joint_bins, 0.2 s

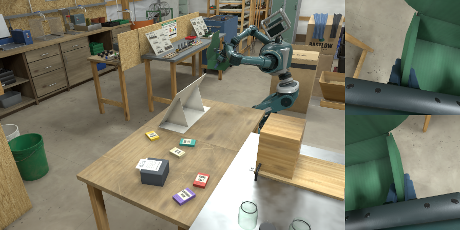R joints 118 25 -107 107 -97 73 -98, 506 -61 959, 51 1 -86, 1 -100 0, 9. L joints 108 48 -94 116 -103 82 -110, 496 180 958, 49 0 -87, 1 -100 0, 9. Torso joints 278. Base. Camera -214 2419 1696, 41 -79 -46, -90 -44 -4

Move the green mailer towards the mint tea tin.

128 128 128 128 128 128 128 10 128 128 128 128 128 128 128 10 128 159 128 134
